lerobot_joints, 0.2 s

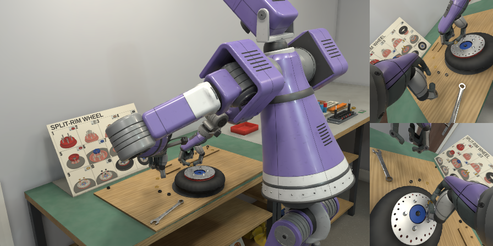R joints 66 34 -88 111 30 -54 43, 391 14 84, 0 0 -100, 71 70 0, 3, tips 17 33 107, 18 58 109, 6 45 64, -10 42 58. L joints 55 73 -75 129 35 -44 41, 357 195 122, 0 0 -100, -86 50 0, 13, tips 17 -27 107, 17 -67 108, 7 -44 74, -10 -40 66. Torso joints 516. Base. Camera -591 967 709, 69 -65 -31, -70 -71 -5
{"right_j1.pos": 66.1, "right_j2.pos": 34.1, "right_j3.pos": -87.9, "right_j4.pos": 110.9, "right_j5.pos": 30.4, "right_j6.pos": -54.1, "right_j7.pos": 42.8, "right_grip.pos": 3, "right_thumb_x.pos": 17.5, "right_thumb_y.pos": 32.8, "right_thumb_z.pos": 107.0, "right_index_x.pos": 18.4, "right_index_y.pos": 57.5, "right_index_z.pos": 108.8, "right_middle_x.pos": 6.4, "right_middle_y.pos": 44.6, "right_middle_z.pos": 64.2, "right_ring_x.pos": -10.0, "right_ring_y.pos": 42.1, "right_ring_z.pos": 57.6, "left_j1.pos": 54.9, "left_j2.pos": 72.7, "left_j3.pos": -75.1, "left_j4.pos": 129.0, "left_j5.pos": 34.7, "left_j6.pos": -44.0, "left_j7.pos": 41.4, "left_grip.pos": 14, "left_thumb_x.pos": 16.9, "left_thumb_y.pos": -26.9, "left_thumb_z.pos": 106.7, "left_index_x.pos": 17.5, "left_index_y.pos": -67.0, "left_index_z.pos": 107.9, "left_middle_x.pos": 6.6, "left_middle_y.pos": -43.7, "left_middle_z.pos": 73.7, "left_ring_x.pos": -9.9, "left_ring_y.pos": -40.3, "left_ring_z.pos": 66.0, "t1.pos": 516.2, "forward.pos": 0.0, "left.pos": 0.0, "turn_left.pos": 0.0}

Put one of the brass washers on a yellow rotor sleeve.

{"right_j1.pos": 65.4, "right_j2.pos": 34.0, "right_j3.pos": -88.2, "right_j4.pos": 110.4, "right_j5.pos": 29.9, "right_j6.pos": -53.6, "right_j7.pos": 42.8, "right_grip.pos": 0, "right_thumb_x.pos": 17.5, "right_thumb_y.pos": 37.4, "right_thumb_z.pos": 104.7, "right_index_x.pos": 19.3, "right_index_y.pos": 52.3, "right_index_z.pos": 106.3, "right_middle_x.pos": 6.4, "right_middle_y.pos": 44.8, "right_middle_z.pos": 64.0, "right_ring_x.pos": -10.0, "right_ring_y.pos": 42.2, "right_ring_z.pos": 57.3, "left_j1.pos": 54.9, "left_j2.pos": 72.7, "left_j3.pos": -75.1, "left_j4.pos": 129.1, "left_j5.pos": 34.6, "left_j6.pos": -44.1, "left_j7.pos": 41.4, "left_grip.pos": 14, "left_thumb_x.pos": 16.9, "left_thumb_y.pos": -26.9, "left_thumb_z.pos": 106.7, "left_index_x.pos": 17.6, "left_index_y.pos": -66.5, "left_index_z.pos": 108.3, "left_middle_x.pos": 6.6, "left_middle_y.pos": -43.7, "left_middle_z.pos": 73.8, "left_ring_x.pos": -9.9, "left_ring_y.pos": -40.5, "left_ring_z.pos": 65.5, "t1.pos": 516.1, "forward.pos": 0.0, "left.pos": 0.1, "turn_left.pos": 0.0}
